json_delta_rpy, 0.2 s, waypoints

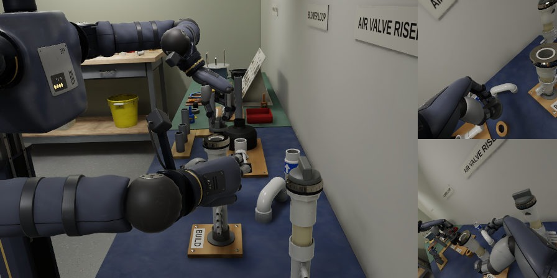R 530 -238 266, -31 90 -31, 94 33 0, 69, tips 15 5 124, 24 89 126, 6 89 125, -10 40 66, -22 39 59. L 501 69 257, 0 0 -100, -100 2 0, 8, tips 15 -34 125, 24 -57 125, 7 -57 126, -10 -43 56, -22 -41 51. Base. Camera 639 -834 540, -17 92 -35, 99 16 -5

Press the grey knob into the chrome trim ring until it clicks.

{"right": {"position": {"x": -0.2, "y": 0.0, "z": 0.0}, "thumb": {"thumb_x": 0.1, "thumb_y": -0.4, "thumb_z": 0.0}, "index": {"index_x": 0.0, "index_y": 0.2, "index_z": 0.0}, "middle": {"middle_x": -0.2, "middle_y": 0.3, "middle_z": -0.1}, "ring": {"ring_x": 0.0, "ring_y": -0.1, "ring_z": 0.0}, "little": {"little_x": 0.2, "little_y": 0.0, "little_z": 0.0}}, "left": {"position": {"x": 4.8, "y": -39.5, "z": 32.0}, "rotation": {"roll": 0.0, "pitch": 0.0, "yaw": 1.5}, "grip": 0.00, "thumb": {"thumb_x": 1.6, "thumb_y": -19.7, "thumb_z": -7.0}, "index": {"index_x": -1.7, "index_y": 7.8, "index_z": -2.9}, "middle": {"middle_x": -1.4, "middle_y": 10.5, "middle_z": -4.9}, "ring": {"ring_x": -0.3, "ring_y": 0.5, "ring_z": 0.1}, "little": {"little_x": 0.6, "little_y": 0.5, "little_z": 0.5}}, "base": {"forward": -0.1, "left": 0.0, "turn_left": 0.0}}
